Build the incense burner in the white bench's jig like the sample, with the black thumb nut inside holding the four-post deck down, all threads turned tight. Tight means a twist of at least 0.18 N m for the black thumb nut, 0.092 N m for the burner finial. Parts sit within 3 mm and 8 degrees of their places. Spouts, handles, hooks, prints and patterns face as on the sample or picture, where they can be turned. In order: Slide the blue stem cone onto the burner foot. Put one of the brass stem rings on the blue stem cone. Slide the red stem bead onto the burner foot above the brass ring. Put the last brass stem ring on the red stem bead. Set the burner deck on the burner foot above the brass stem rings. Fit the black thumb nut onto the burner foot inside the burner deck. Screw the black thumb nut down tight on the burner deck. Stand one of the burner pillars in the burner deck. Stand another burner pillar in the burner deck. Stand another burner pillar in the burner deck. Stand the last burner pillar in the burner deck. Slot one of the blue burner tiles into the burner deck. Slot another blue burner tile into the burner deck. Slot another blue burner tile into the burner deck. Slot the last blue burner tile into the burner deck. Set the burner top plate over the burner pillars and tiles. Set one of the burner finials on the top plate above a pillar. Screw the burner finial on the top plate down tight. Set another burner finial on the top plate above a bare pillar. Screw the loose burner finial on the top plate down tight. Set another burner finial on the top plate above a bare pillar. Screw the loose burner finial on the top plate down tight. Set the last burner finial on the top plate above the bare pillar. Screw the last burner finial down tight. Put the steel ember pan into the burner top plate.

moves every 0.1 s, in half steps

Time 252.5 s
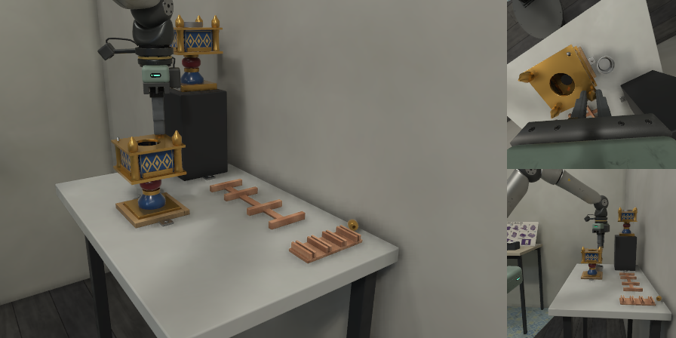C518 R453551461500600500489500599017e417461384

R500500500500604500500
R500500500500604500500
R500500500500604500500
R500500500500604500500
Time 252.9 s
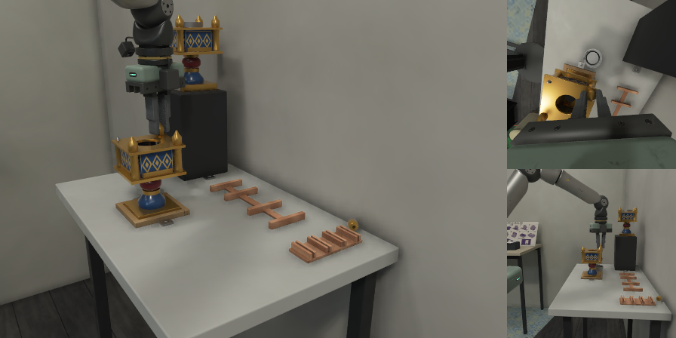C518 R453551461500600500563500578017e412461386

R500500500500604500500
R500500500500604500500e474498515
R500500500500604500500
R500500500500602500500
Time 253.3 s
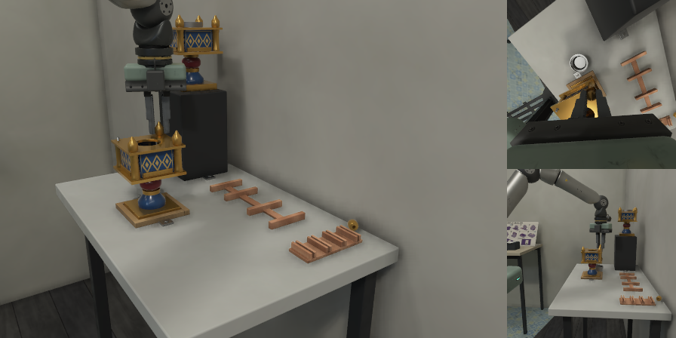C518 R452551461500600500599500510017e407460389

R500500500500602500500
R500500500500604500500
R500500500500604500500
R500500500500604500500
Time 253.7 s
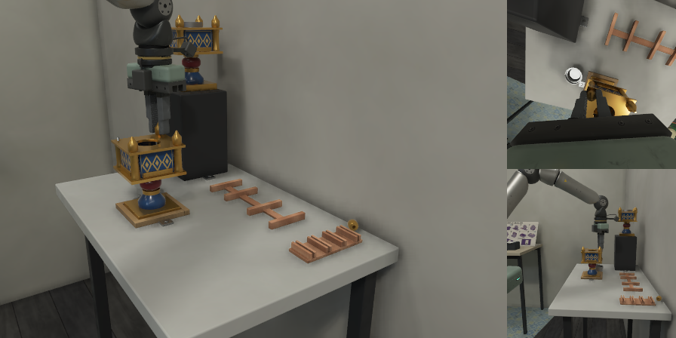C518 R452551461500600500578500437017e403460392

R500500500500604500500
R500500500500604500500
R500500500500604500500
R500500500500604500500
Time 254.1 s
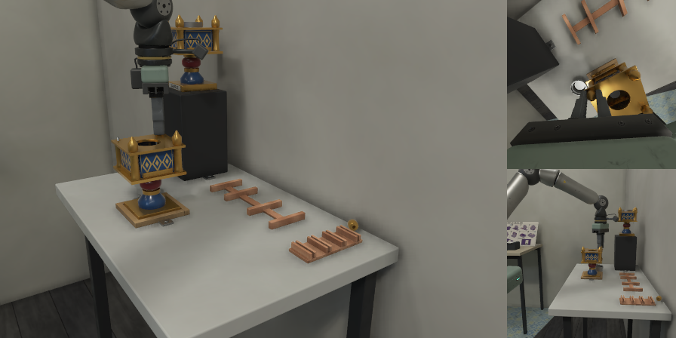C518 R452551461500600500510500400017e399461395

R500500500500604500500
R500500500500604500500e476508519
R500500500500604500500
R500500500500602500500
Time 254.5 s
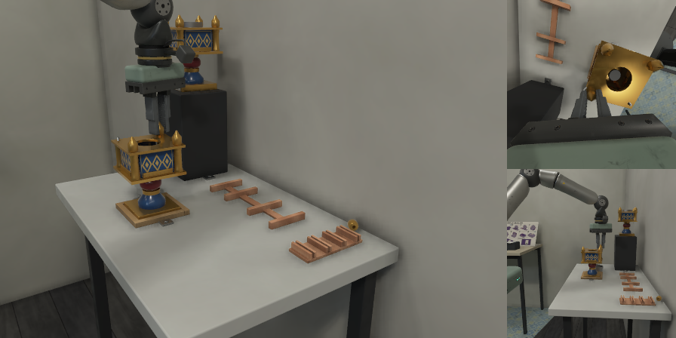C518 R452551461500600500436500423017e395462398

R500500500500602500500
R500500500500604500500
R500502500500604500500
R500502500500604500500
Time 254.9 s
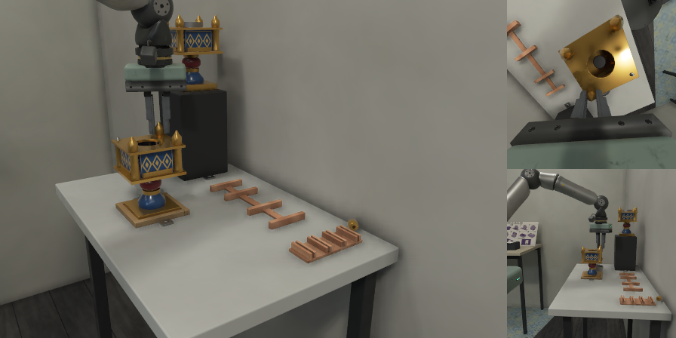C518 R452551461500600500400500491017e390464402

R500500500500604500500
R500502500500604500500
R500500500500596500500
R500500500500560500500
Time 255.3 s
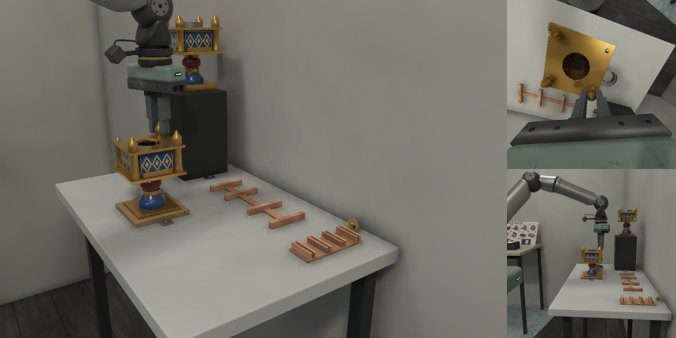C518 R453551461500600500419500559017e386467405

hold
hold
hold
R500500500500500500510
R500500500500500500509
